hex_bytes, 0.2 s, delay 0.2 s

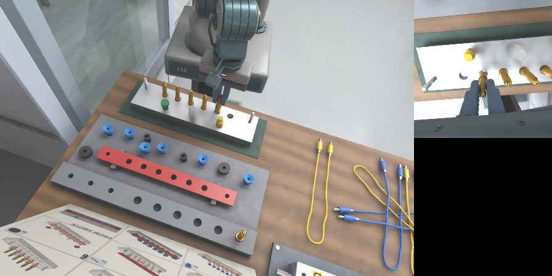R 79 507 431, 0 100 0, -95 0 31, 11. Camera 588, 8 85 52, 100 -9 0

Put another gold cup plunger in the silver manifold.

7FD7F9838800800800FFF
